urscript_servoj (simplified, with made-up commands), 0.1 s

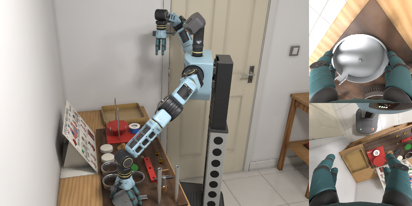R joints 151 44 -98 113 -36 103 163, 281 -130 526, 0 0 -100, 0 100 0, 112, tips 19 -66 131, 19 66 131, -19 66 131, -19 -66 131. L joints 68 72 -118 41 -53 54 -68, 344 677 27, 0 0 -100, 90 -44 0, 112, tips 19 67 130, 19 -69 129, -19 -69 130, -19 67 130. Torso joints 777. Base. Camera 87 1698 967, 11 -91 -40, -99 -13 1
right: servoj([2.6359, 0.7621, -1.7153, 1.9800, -0.6215, 1.8050, 2.8501])
right: rq_move(0)
right: set_thumb([0.019, -0.066, 0.131])
right: set_index([0.019, 0.066, 0.131])
right: set_middle([-0.019, 0.066, 0.131])
right: set_ring([-0.019, -0.066, 0.131])
left: servoj([1.1789, 1.2580, -2.0541, 0.7164, -0.9259, 0.9478, -1.1824])
left: rq_move(0)
left: set_thumb([0.019, 0.067, 0.130])
left: set_index([0.019, -0.069, 0.129])
left: set_middle([-0.019, -0.069, 0.130])
left: set_ring([-0.019, 0.067, 0.130])
set_torso([0.777])
set_base([0.000, 0.000, 0.0000])

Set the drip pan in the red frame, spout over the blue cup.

right: servoj([2.6350, 0.7594, -1.7156, 1.9779, -0.6218, 1.8046, 2.8500])
left: servoj([1.1758, 1.2551, -2.0532, 0.7110, -0.9224, 0.9488, -1.1854])
left: rq_move(25)
left: set_thumb([0.019, 0.048, 0.135])
left: set_index([0.019, -0.038, 0.136])
left: set_middle([-0.019, -0.038, 0.136])
left: set_ring([-0.019, 0.037, 0.137])
